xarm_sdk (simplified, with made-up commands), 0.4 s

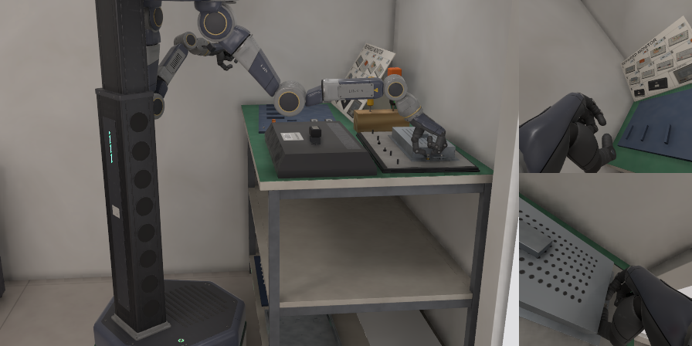R 533 -635 28, 0 0 -100, 73 -69 0, 6, tips 18 30 107, 18 59 108, 7 44 67, -10 41 60, -21 40 54. L 499 270 210, 57 0 -82, -82 0 -57, 6, tips 17 -32 107, 18 -62 108, 6 -43 74, -10 -40 66, -21 -39 59. Base. Camera -956 -1667 525, 60 74 -30, 77 -63 -1
right.set_servo_cartesian([532.8, -634.7, 27.8, 180.0, 0.1, 46.5])
right.set_gripper_position(53)
right.move_thumb(17.9, 30.5, 107.1)
right.move_index(18.1, 59.3, 108.5)
right.move_middle(6.6, 43.8, 67.0)
right.move_ring(-10.3, 41.2, 59.8)
right.move_little(-21.4, 39.9, 53.8)
left.set_servo_cartesian([499.1, 269.5, 210.0, -145.0, 0.1, -89.7])
left.set_gripper_position(50)
left.move_thumb(17.1, -32.0, 106.7)
left.move_index(17.9, -62.3, 107.8)
left.move_middle(6.3, -43.1, 74.0)
left.move_ring(-10.1, -40.5, 65.9)
left.move_little(-21.3, -39.5, 59.2)
base.move(0.0, 0.0, 0.0)

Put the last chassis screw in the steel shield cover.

right.set_servo_cartesian([532.1, -635.3, 62.5, 179.9, 0.1, 46.5])
right.set_gripper_position(46)
right.move_thumb(18.0, 32.4, 107.1)
right.move_index(18.1, 61.3, 108.5)
right.move_middle(6.6, 43.7, 70.5)
right.move_ring(-10.3, 41.2, 62.3)
right.move_little(-21.4, 39.9, 56.4)
left.set_servo_cartesian([499.2, 269.5, 209.8, -145.0, 0.0, -89.7])
